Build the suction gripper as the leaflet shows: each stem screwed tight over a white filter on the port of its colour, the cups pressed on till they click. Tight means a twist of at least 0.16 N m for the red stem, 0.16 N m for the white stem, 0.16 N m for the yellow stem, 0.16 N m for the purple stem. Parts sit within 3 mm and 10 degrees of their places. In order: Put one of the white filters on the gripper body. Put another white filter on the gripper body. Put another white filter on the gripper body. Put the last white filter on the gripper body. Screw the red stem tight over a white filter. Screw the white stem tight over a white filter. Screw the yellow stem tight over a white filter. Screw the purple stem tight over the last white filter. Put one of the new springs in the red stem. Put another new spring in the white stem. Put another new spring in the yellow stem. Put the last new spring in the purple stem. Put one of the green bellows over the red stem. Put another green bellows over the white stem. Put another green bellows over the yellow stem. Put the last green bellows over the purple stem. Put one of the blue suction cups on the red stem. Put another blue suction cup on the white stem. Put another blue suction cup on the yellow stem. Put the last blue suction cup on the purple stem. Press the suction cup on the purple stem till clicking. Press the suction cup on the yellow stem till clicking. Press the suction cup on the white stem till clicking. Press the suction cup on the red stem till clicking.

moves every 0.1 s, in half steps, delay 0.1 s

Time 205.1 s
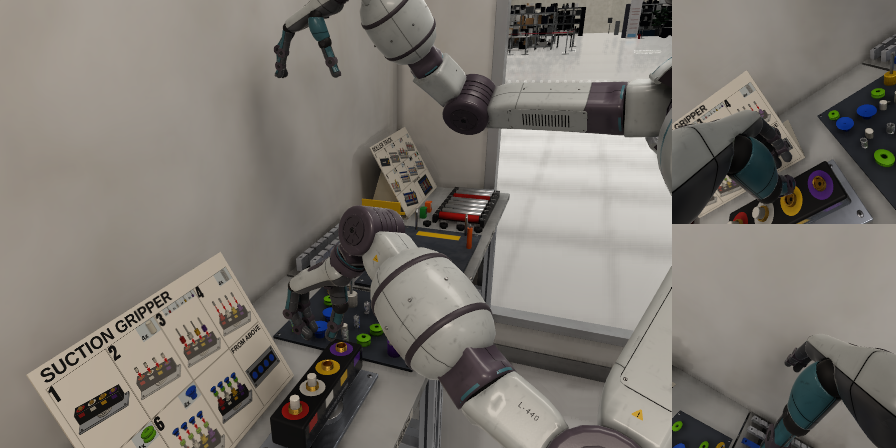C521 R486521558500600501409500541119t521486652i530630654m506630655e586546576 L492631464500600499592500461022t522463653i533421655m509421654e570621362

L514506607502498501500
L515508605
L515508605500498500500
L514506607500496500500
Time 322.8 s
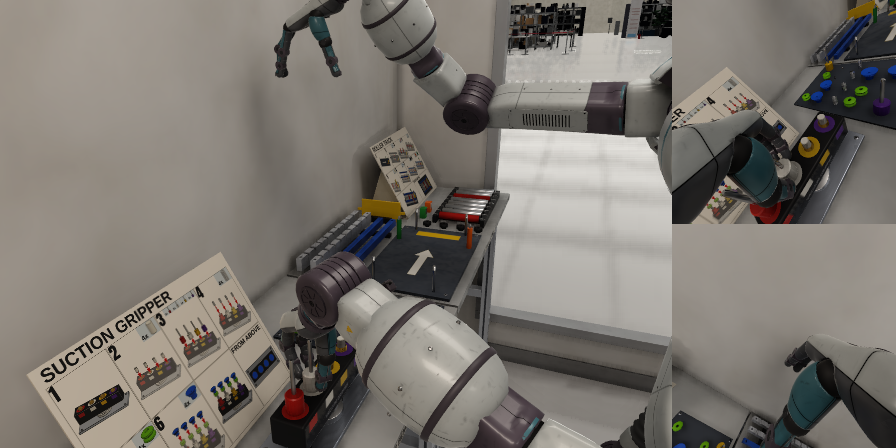C521 R486521557500600501409500540119t521486652i530630654m506630655e586546576 L488638435501600500574499433032t521468653i534415654m509416654e586622346

L499500502497392501500m500500501
L498498504497388501500
L498496504496396503500t500496500i500504500m500502501
L500498504495418502500t500495500i500506500m500505500
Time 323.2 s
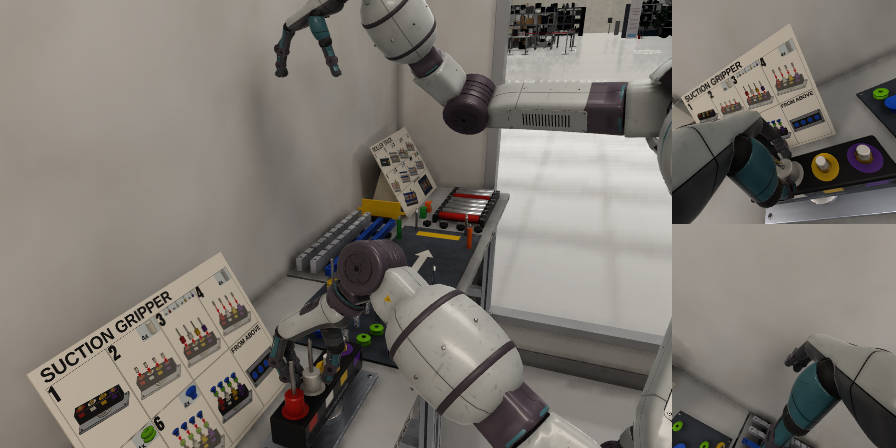C521 R486520557500600501409500541119t521486652i530630654m506630655e586546576 L488638435501600501600499495032t521468653i534416655m509416655e587632359

L501498503495446502500t500495500i500506500m500506500
L499498502496474500500t501501500m500506500
Lt501496499i499503499m500502499
Lt502484496i498508497m500506497
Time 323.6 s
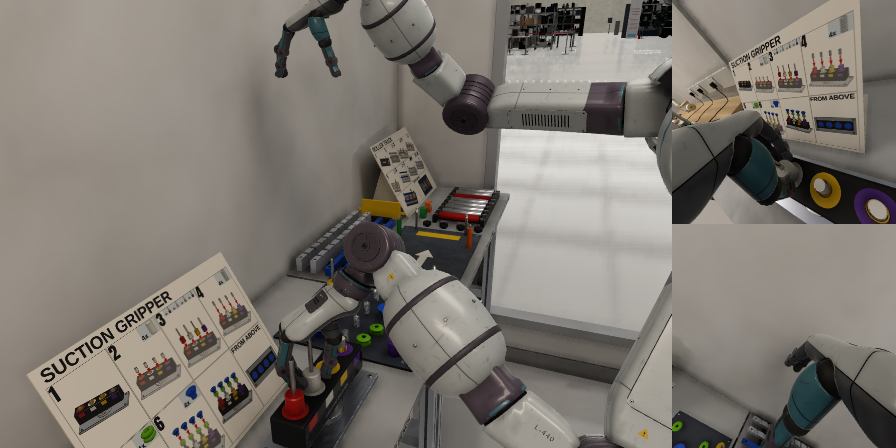C521 R486521558500600501409500541119t521486652i530630654m506630655e586546576 L488637435500600500593500537026t521467654i534421655m509421655e584637372

Lt503473492i498513496m499510495
L501500498500516500500t503469490i498515495m499512495
L499500497500548500500
L499500497502572501500i497515495m500512495
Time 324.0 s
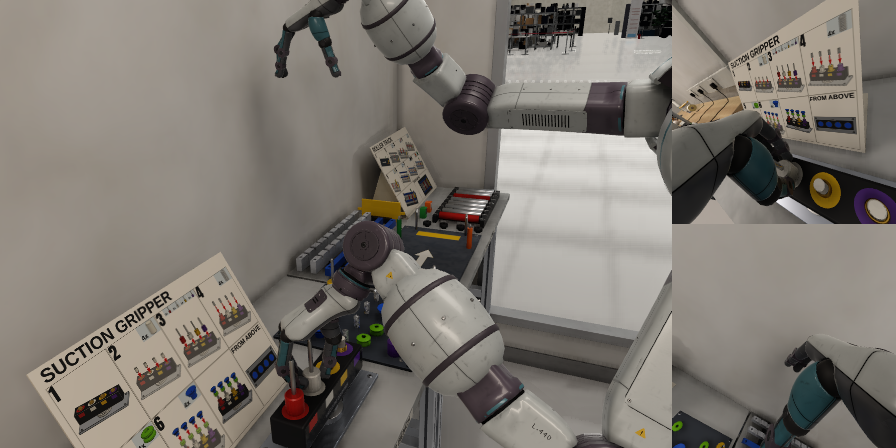C521 R486521558500600501409500541119t521486652i530630654m506630655e586546576 L488637436500600500594500533022t521464653i534422655m508422654e584637371

L499500497502582501500
L499500497502584501500
L501500498504584500500
L500500500504586500500
